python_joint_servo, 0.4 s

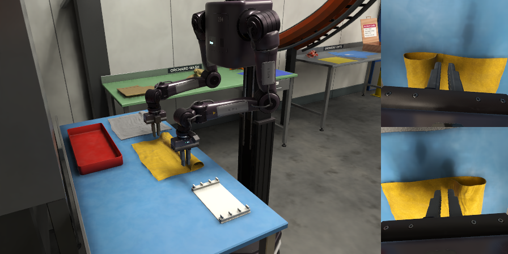R joints -12 1 6 99 -38 -86 123, 374 -222 44, 0 0 -100, -100 1 0, 12. L joints -10 2 -21 97 25 -87 86, 376 129 44, 0 0 -100, 100 -1 0, 12. Torso joints 890. Base. Camera 857 1140 677, -42 -82 -39, -89 46 -3
right.servo_j([-0.214, 0.025, 0.098, 1.729, -0.664, -1.499, 2.150])
right.gripper.move(0.012)
left.servo_j([-0.177, 0.042, -0.373, 1.701, 0.432, -1.513, 1.506])
left.gripper.move(0.012)
torso.move(0.890)
base.move(0.000, 0.000, 0.000)

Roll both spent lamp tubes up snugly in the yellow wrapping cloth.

right.servo_j([-0.378, 0.061, -0.045, 1.901, -0.609, -1.508, 2.250])
left.servo_j([-0.249, 0.144, -0.587, 1.826, 0.529, -1.535, 1.637])
